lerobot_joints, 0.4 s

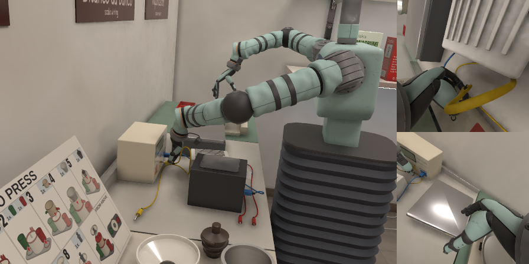R joints 80 81 -80 119 101 -68 83, 436 -227 242, -31 21 -93, 95 1 -32, 76, tips 13 -6 104, 18 81 107, 3 84 105. L joints 64 36 -77 70 83 -55 -26, 559 145 33, 29 40 -87, -13 92 37, 3, tips 15 -28 90, 16 -48 92, 6 -38 52. Torso joints 304. Base. Camera 195 1316 574, 21 -93 -31, -97 -25 8
{"right_j1.pos": 80.1, "right_j2.pos": 80.7, "right_j3.pos": -80.4, "right_j4.pos": 118.8, "right_j5.pos": 100.8, "right_j6.pos": -67.6, "right_j7.pos": 82.9, "right_grip.pos": 94, "right_thumb_x.pos": 12.5, "right_thumb_y.pos": -6.1, "right_thumb_z.pos": 104.4, "right_index_x.pos": 17.6, "right_index_y.pos": 80.8, "right_index_z.pos": 106.7, "right_middle_x.pos": 3.3, "right_middle_y.pos": 84.4, "right_middle_z.pos": 105.2, "left_j1.pos": 63.5, "left_j2.pos": 36.3, "left_j3.pos": -77.0, "left_j4.pos": 70.3, "left_j5.pos": 82.9, "left_j6.pos": -55.0, "left_j7.pos": -26.2, "left_grip.pos": 3, "left_thumb_x.pos": 14.6, "left_thumb_y.pos": -27.7, "left_thumb_z.pos": 90.4, "left_index_x.pos": 15.9, "left_index_y.pos": -48.0, "left_index_z.pos": 92.2, "left_middle_x.pos": 5.6, "left_middle_y.pos": -37.8, "left_middle_z.pos": 52.3, "t1.pos": 304.0, "forward.pos": 0.0, "left.pos": 0.0, "turn_left.pos": 0.0}

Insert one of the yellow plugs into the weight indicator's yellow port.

{"right_j1.pos": 80.1, "right_j2.pos": 80.5, "right_j3.pos": -80.4, "right_j4.pos": 118.6, "right_j5.pos": 100.8, "right_j6.pos": -67.6, "right_j7.pos": 82.8, "right_grip.pos": 94, "right_thumb_x.pos": 12.6, "right_thumb_y.pos": -5.6, "right_thumb_z.pos": 104.4, "right_index_x.pos": 17.3, "right_index_y.pos": 84.1, "right_index_z.pos": 105.1, "right_middle_x.pos": 3.3, "right_middle_y.pos": 84.3, "right_middle_z.pos": 105.1, "left_j1.pos": 63.9, "left_j2.pos": 35.0, "left_j3.pos": -76.3, "left_j4.pos": 66.7, "left_j5.pos": 84.8, "left_j6.pos": -54.9, "left_j7.pos": -29.5, "left_grip.pos": 0, "left_thumb_x.pos": 15.9, "left_thumb_y.pos": -42.7, "left_thumb_z.pos": 82.5, "left_index_x.pos": 17.9, "left_index_y.pos": -34.5, "left_index_z.pos": 83.7, "left_middle_x.pos": 5.6, "left_middle_y.pos": -37.8, "left_middle_z.pos": 52.2, "t1.pos": 304.0, "forward.pos": -0.1, "left.pos": -0.1, "turn_left.pos": 0.0}
